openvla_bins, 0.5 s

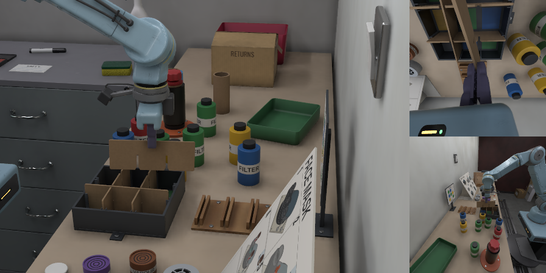R -103 8 1188, -1 92 40, -1 -40 92, 2. Camera 643, -1 -91 -41

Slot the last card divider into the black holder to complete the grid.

101 126 134 133 159 145 0
